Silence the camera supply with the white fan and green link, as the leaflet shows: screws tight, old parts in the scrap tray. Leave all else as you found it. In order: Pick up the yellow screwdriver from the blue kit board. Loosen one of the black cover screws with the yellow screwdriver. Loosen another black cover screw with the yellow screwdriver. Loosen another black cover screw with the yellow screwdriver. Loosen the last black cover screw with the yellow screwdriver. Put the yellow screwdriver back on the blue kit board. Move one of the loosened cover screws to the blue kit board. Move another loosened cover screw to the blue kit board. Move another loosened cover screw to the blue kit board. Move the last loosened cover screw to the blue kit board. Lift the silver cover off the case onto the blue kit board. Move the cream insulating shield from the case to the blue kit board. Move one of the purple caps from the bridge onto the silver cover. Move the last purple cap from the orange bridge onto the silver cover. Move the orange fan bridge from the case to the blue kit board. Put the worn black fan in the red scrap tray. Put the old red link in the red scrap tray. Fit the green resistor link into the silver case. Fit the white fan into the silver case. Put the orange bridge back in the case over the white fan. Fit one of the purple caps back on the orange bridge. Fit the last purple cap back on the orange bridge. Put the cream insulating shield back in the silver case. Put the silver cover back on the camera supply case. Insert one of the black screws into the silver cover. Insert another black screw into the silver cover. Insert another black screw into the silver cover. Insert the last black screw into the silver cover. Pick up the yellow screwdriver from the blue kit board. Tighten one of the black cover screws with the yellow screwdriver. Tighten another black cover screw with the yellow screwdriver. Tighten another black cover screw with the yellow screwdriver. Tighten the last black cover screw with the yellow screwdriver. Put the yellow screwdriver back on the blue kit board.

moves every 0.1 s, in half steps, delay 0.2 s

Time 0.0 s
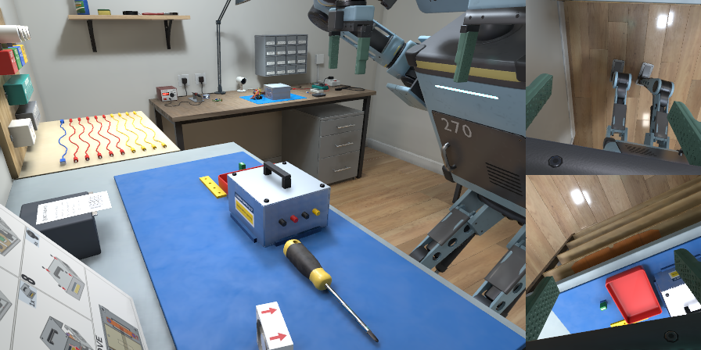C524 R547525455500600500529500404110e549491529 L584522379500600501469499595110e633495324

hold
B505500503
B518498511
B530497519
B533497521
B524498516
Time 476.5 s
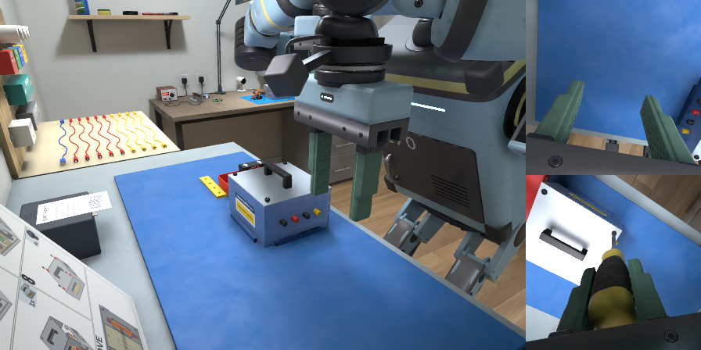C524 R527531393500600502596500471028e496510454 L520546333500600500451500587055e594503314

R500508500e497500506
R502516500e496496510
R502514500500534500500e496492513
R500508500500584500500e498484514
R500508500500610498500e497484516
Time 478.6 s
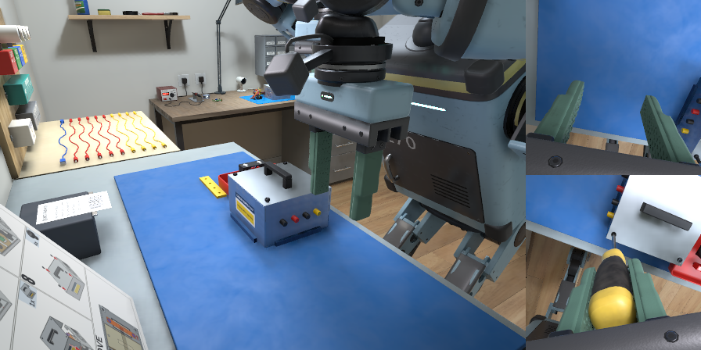C524 R527532393498600497417500555028e505484467 L520546333500600500451500587055e594503314

R500508502502618498500
R500508500502618498500
R502508500502618498500e523482496
R502502502502584500500e509494497
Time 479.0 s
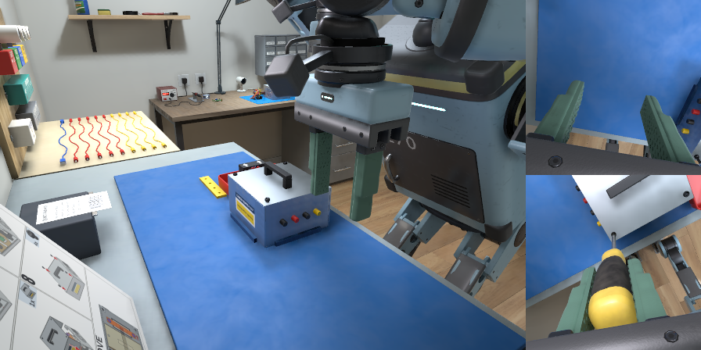C524 R527532393496600499490501600028e511477468 L520546333500600500451500587055e594503314

R502492502500534500500
R500490502500472498500
R500492500500418498500
R498498498500392500500
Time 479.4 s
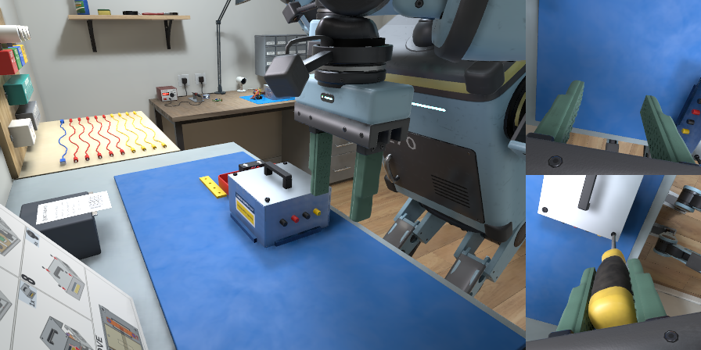C524 R527532393497600501548501588028e514474468 L520546333500600500451500587055e594503314

R498500498500384500500
R500500498500382500500
R500498500500384500500
R502498500500384500500e477532494
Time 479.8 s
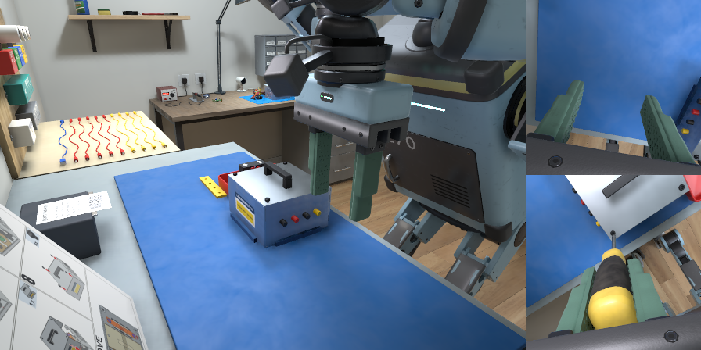C524 R527531393497600499476500597028e508481467 L520546333500600500451500587055e594503314

R502500500500384500500
R500500498500384500500
R500500500500382500500
R502500500500382500500e484534489
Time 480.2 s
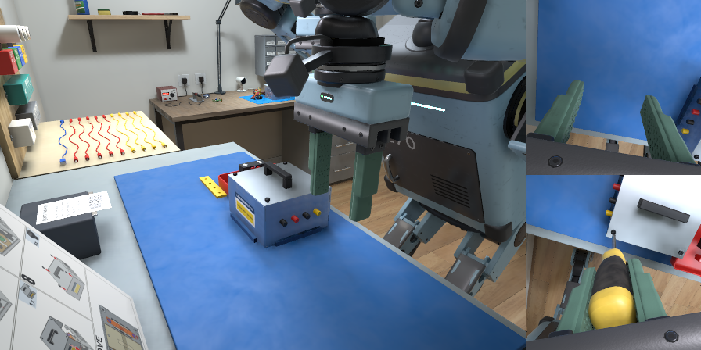C524 R527531393498600497409499542028e502489465 L520546333500600500451500587055e594503314

R502500500500384500500
R500500500500384500500
R500500500500382500500e492528485
R500500500500382500500
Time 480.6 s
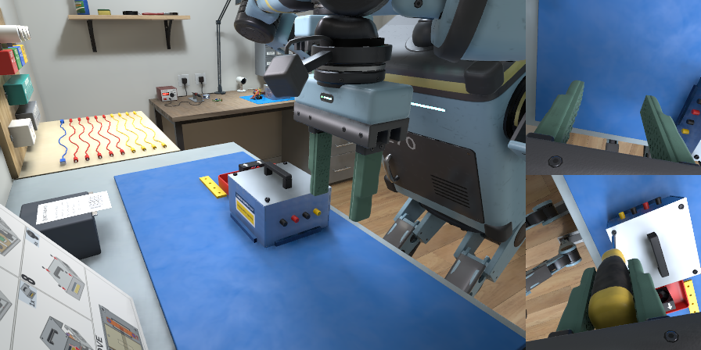C524 R527531393500600497410499456028e498497463 L520546333500600500451500587055e594503314

R502500500500384500500
R500500500500384500500
R500500500502382500500
R500500502500382500500e501518482
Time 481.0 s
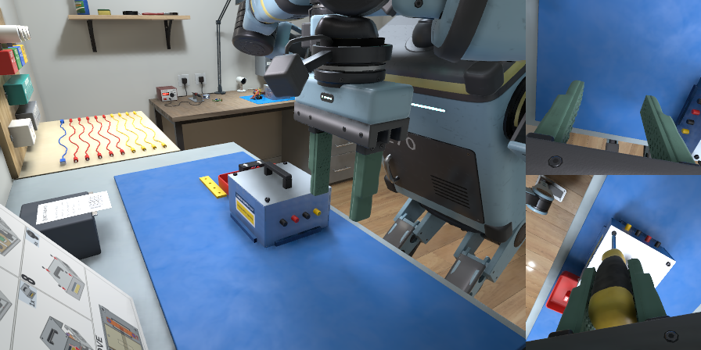C524 R527531393502600498478499402028e496503459 L520546333500600500451500587055e594503314

R500500502500384500500
R500500502500386500500
R500500500500386500500e502512490
R500500500500418500500
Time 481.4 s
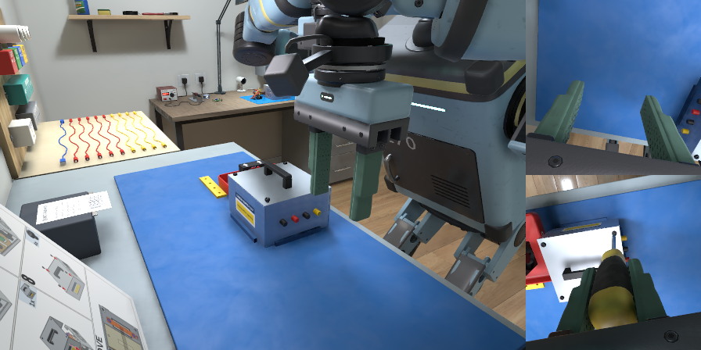C524 R527531393502600501563500422028e496509455 L520546333500600500451500587055e594503314

R500500500500464502500
hold
hold
R500508500e497498508
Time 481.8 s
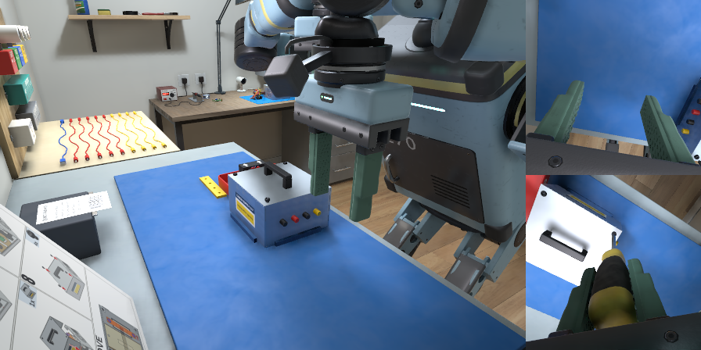C524 R527531393500600502595500470028e496511454 L520546333500600500451500587055e594503314

R502518500500506500500e496490513
R502514500500538500500e503452529
R500508500500576500500e512426538
R500508498500594498500e511446530
